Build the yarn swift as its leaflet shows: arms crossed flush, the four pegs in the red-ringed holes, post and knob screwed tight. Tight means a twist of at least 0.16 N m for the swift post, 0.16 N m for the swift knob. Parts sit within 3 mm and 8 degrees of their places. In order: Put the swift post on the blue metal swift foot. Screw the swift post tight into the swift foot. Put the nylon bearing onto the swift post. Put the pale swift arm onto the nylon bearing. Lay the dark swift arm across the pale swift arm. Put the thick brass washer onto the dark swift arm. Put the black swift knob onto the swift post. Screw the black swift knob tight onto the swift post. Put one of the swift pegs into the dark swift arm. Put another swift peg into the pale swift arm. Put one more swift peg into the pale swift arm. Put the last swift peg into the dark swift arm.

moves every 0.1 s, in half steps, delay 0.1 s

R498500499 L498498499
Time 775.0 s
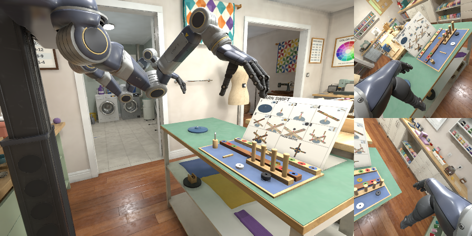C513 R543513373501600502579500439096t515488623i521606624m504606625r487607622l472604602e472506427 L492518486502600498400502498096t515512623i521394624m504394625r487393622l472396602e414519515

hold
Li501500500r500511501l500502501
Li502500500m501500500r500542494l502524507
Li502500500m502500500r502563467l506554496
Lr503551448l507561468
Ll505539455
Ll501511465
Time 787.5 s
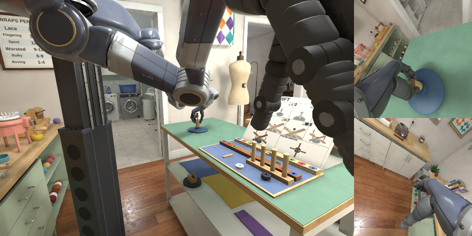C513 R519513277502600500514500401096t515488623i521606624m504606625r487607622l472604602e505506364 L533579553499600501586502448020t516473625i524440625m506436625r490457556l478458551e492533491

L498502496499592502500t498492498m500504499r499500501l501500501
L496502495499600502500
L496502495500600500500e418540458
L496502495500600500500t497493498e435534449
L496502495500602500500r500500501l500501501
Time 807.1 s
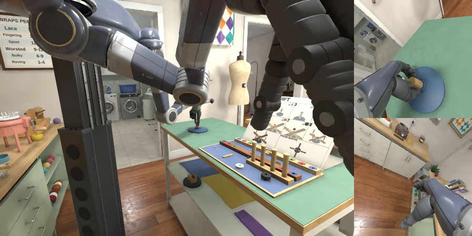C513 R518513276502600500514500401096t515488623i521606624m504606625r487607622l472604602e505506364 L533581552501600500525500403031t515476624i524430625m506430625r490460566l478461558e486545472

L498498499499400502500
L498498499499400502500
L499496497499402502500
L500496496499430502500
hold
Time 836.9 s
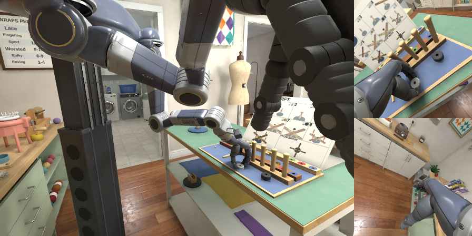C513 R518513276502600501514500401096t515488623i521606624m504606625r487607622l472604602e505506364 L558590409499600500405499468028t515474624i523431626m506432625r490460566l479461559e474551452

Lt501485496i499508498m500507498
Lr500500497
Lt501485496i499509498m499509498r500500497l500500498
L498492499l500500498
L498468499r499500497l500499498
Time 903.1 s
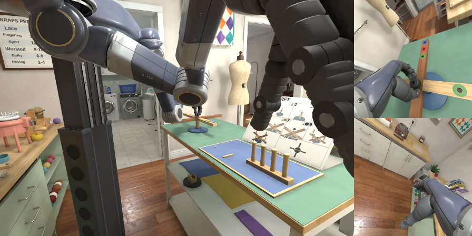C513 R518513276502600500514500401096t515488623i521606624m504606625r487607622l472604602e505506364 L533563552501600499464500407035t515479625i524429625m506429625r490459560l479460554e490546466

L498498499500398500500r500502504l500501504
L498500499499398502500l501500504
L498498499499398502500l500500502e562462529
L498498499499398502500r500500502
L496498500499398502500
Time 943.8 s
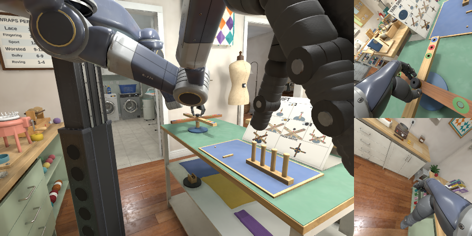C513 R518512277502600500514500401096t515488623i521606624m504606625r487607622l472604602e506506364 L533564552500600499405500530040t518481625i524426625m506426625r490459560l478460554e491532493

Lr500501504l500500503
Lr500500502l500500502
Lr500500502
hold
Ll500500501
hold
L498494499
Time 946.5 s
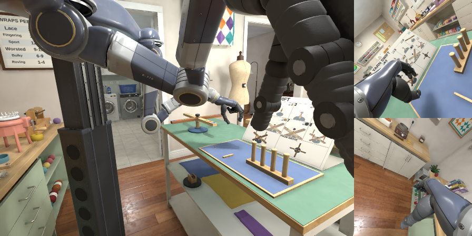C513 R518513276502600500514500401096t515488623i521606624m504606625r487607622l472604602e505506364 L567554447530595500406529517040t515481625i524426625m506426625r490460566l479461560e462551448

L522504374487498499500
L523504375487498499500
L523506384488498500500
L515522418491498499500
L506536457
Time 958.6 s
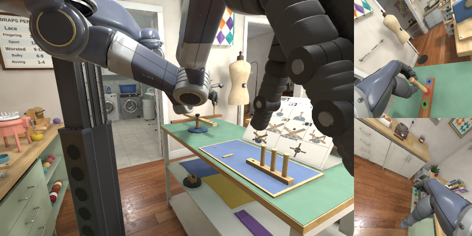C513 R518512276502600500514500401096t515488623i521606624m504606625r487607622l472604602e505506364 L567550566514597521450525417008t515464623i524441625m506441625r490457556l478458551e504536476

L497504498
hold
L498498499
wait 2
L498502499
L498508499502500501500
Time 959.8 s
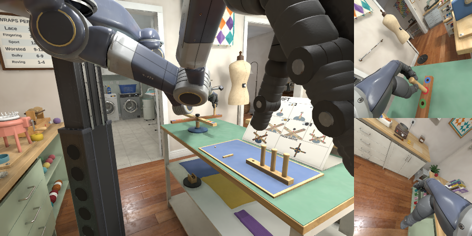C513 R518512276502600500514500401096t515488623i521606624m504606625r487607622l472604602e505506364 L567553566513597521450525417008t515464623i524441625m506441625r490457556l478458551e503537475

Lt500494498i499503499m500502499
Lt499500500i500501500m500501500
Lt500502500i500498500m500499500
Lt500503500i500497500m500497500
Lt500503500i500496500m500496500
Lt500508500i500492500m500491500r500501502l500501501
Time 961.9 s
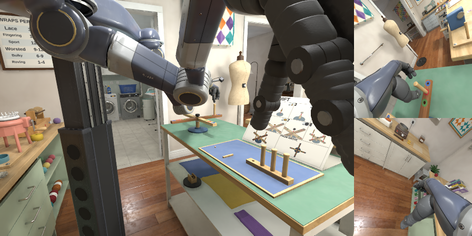C513 R518512276502600500514500401096t515488623i521606624m504606625r487607622l472604602e505506364 L568538553517596520444526421040t515480625i524426625m507425625r490460566l478461560e502539471

L505496367500526496500
L504498369500526496500
L504496369500526496500
L505498367499526497500
L507500368499524497500
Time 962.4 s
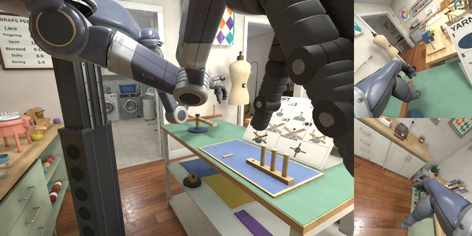C513 R518512276502600500514500401096t515488623i521606624m504606625r487607622l472604602e505506364 L570536517525595517429530437040t515481625i524426625m507425625r490460566l478461560e490547458

L507504368499524497500
L506506370500526496500
L506508370499526495500
L506510370497526498500
L505512371497526501500
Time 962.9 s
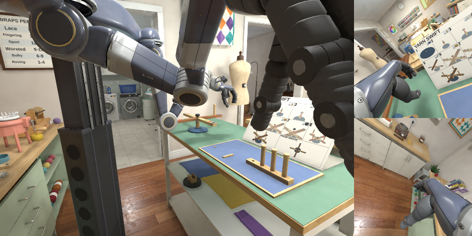C513 R518513276502600500514500401096t515488623i521606624m504606625r487607622l472604602e505506364 L573538481532594510417533455040t515481625i524426625m507425625r490460566l478461560e478551450

L506514372497526501500
L508516373496526500500
L508518373496526500500
L505520374497526501500
L505522374497526501500
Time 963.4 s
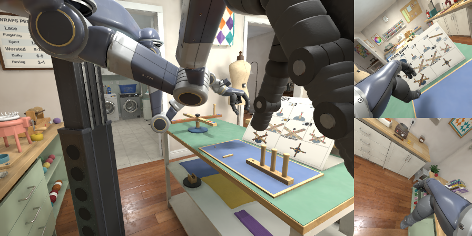C513 R518513276502600500514500401096t515488623i521606624m504606625r487607622l472604602e505506364 L576542446533595500408532475040t515481625i524426625m507425625r490460566l478461560e474551449

L505522374496524500500
L506520372496524500500
L507526379497524501500
L507538391497524501500
L504550421498518499500
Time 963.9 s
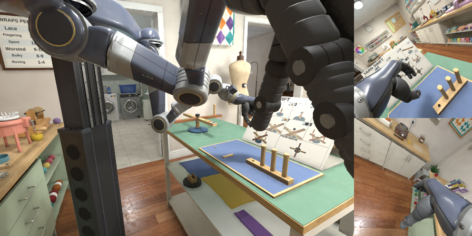C513 R518513276502600500514500401096t515488623i521606624m504606625r487607622l472604602e505506364 L578550412531595491405530496040t515481625i524426625m507425625r490460566l478461560e478551447

L500560461498508499500
L497550489498502499500
L497524501
hold
hold
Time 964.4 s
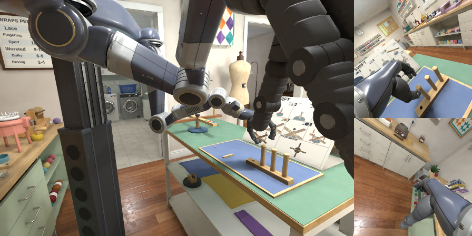C513 R518513276502600500514500401096t515488623i521606624m504606625r487607622l472604602e505506364 L578560404531594488405531501040t515481625i524426625m507425625r490460566l478461560e475551448

hold
hold
hold
L498498503
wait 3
L500514500t500491500i500508500m500508500
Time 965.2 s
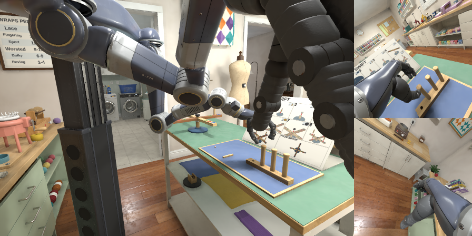C513 R518513276502600501514500401096t515488623i521606624m504606625r487607622l472604602e505506364 L578560404531594488405531501040t515481625i524426625m507425625r490460566l478461560e475551448

L502530501t500487500i500511500m500512500
L502538501t500487500i500512500m500512500
L499538502t500497499i499503500m500503500
L497532501t501493498i499503499m500503499r500500499l501500499
L497522501t500497500i500503500m500504500r499500500l501500500
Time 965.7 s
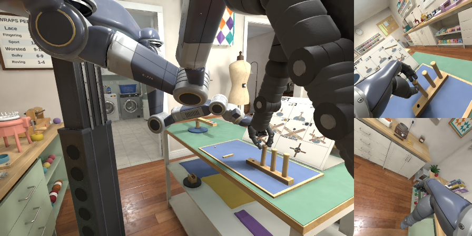C513 R518513276502600501514500401096t515488623i521606624m504606625r487607622l472604602e505506364 L579569404530595488405531501016t515468624i524437625m507437625r490460566l478461560e472551449

L497510501t501496499i500502500m500503499
Lt501490497i499505499m499505498r500500498l500500498
Lt502482493i498508497m499508496r500500497
L500500500i499509497l501500497
Lt501483494i499510497m500509497r500500497l501500497
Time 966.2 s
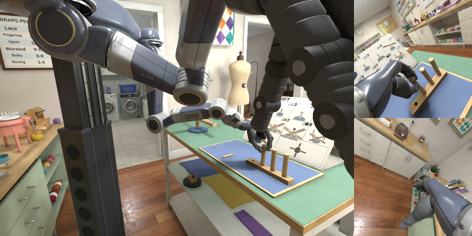C513 R518513276502600501514500401096t515488623i521606624m504606625r487607622l472604602e505506364 L579571404530595488405531501009t516464623i523440625m506440624r490460564l479461557e472551449

Lr500500497
L497494501l500500498
L497488501i498508497r500499497l500500498
L500478500l500499498
L500468500
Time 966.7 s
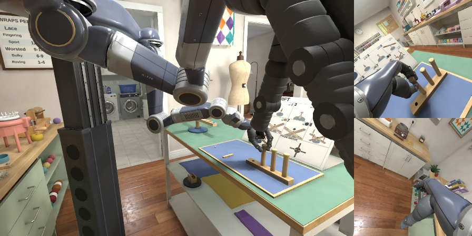C513 R518513276502600501514500401096t515488623i521606624m504606625r487607622l472604602e505506364 L579570404530595488405531501008t515464623i524441625m506440625r490460560l479460554e473551448

L497452501t501485494i498507497m500507496r500499498l500499498
L495438509m500507497r500499498
L489428535500492500500r500499498
L480428567502484501500t501484494m499508497l500499499
L470442596502476501500t501483494i499508498r500499499
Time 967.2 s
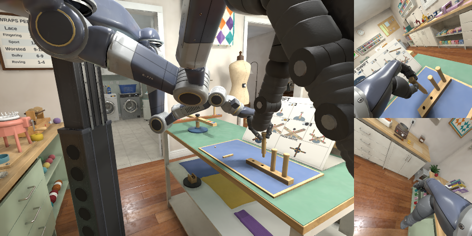C513 R518513276502600501514500401096t515488623i521606624m504606625r487607622l472604602e505506364 L578555409531594489405531497008t515464623i523441624m506440625r490458557l478459552e475551448

L464462615502472501500
L463470621502470501500i499508497
L463470624502470501500t501484494
L463470624502470501500
L464472622502470501500t501485495i499507498
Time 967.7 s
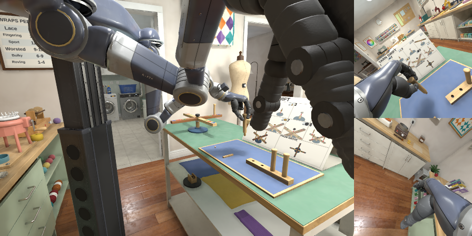C513 R518513276502600501514500401096t515488623i521606624m504606625r487607622l472604602e505506364 L568544441532595498409531473007t515463623i524441624m505440625r490458556l478458551e467552449

L463472621503470502500
L462470623503470502500
L462472623502470501500t500486495m500507497
L462476623503470499500t500487495i498506498
L462478623504470500500t500488495i498505498m501506497
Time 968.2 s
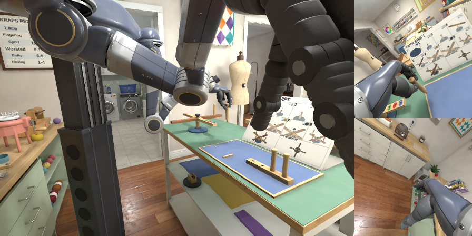C513 R518513276502600501514500401096t515488623i521606624m504606625r487607622l472604602e505506364 L558537475530595509419530449007t515463624i524442625m505440625r490458556l478458551e468552448

L460480622503470502500
L460484622502470501500t500488496
L460488622500470500500t500486495i499506498e540496523
L457492623499468502500t501484494i499507497m499507497
L454494624498466503500
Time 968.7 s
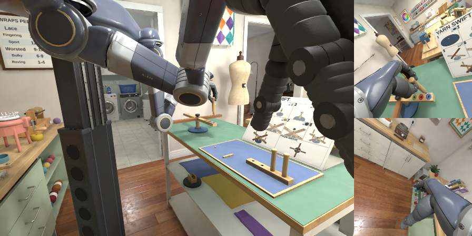C513 R518513276502600501514500401096t515488623i521606624m504606625r487607622l472604602e505506364 L548533509526595517436530429008t515464623i524442625m507440624r490458556l478458551e478551452

L455496622497466501500
L455500622497466501500t501484494m500508497
L454502621497466501500
L451504622497466501500
L451506622498466503500
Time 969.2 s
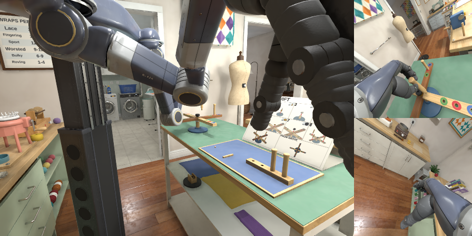C513 R518513276502600500514500401096t515488623i521606624m504606625r487607622l472604602e505506364 L535533542518596520461526412007t515463623i524442624m506440624r490458556l478458551e491546464

L454508621498466503500
L454508621499466502500
L453510618499466502500
L455514610499468502500
L463522596499472502500
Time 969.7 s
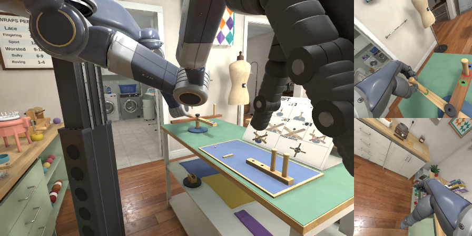C513 R519512277502600500514500401096t515488623i521606624m504606625r487607622l472604602e505506364 L522536575509597521490522403007t515463623i524442624m506440624r490458556l478458551e499537480

L478534559500484500500
L490540522
L497528501
L499508497
hold
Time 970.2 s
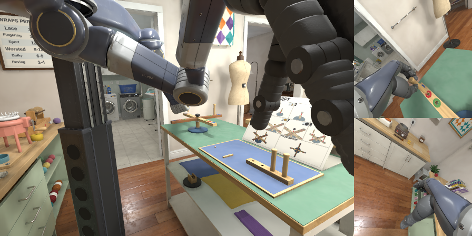C513 R518513276502600500514500401096t515488623i521606624m504606625r487607622l472604602e506506364 L518544586507597521500521402007t515463623i524442624m506440624r490458556l478458551e499535482

hold
hold
hold
L498498496
hold
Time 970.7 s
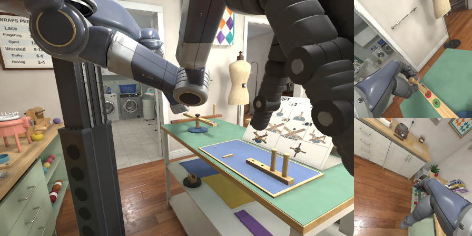C513 R518512277502600500514500401096t515488623i521606624m504606625r487607622l472604602e505506364 L518544586507597521500521402007t515463623i524442624m506440624r490458556l478458551e499536482

hold
hold
L498506496503498502500
L499512495505500503500t502483494i498507498
L499512495503500502500
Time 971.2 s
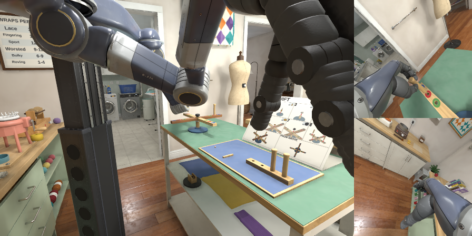C513 R518512277502600500514500401096t515488623i521606624m504606625r487607622l472604602e505506364 L518545586506597523500523403007t515463623i524442624m506440624r490458556l478458551e498537481

L497512498502500501500
L497512498
L496508500t501485494
L498506499
L498508499
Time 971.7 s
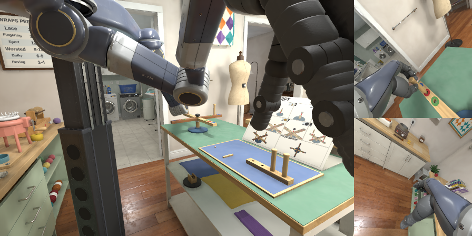C513 R518512276502600500514500401096t515488623i521606624m504606625r487607622l472604602e505506364 L518548586505597524499524403007t515463623i523441625m506440625r490458556l478458551e497538479

L498508499t501486494m500507497
L497508498
hold
hold
Lt501484494
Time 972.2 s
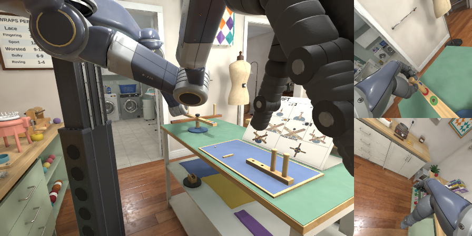C513 R518512276502600500514500401096t515488623i521606624m504606625r487607622l472604602e505506364 L518551586505597524499524403007t515463623i523442625m506440624r490458556l478458551e497539479

hold
L498500499
L497504498
L497508498
L497508498
L497506498
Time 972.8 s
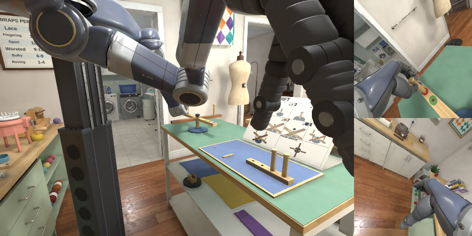C513 R518512276502600500514500401096t515488623i521606624m504606625r487607622l472604602e505506364 L518552586505597524499524403007t515463623i523442625m506440625r490458556l478458551e496539478

hold
L498500499
hold
hold
Lt501488496i499506498m500506498
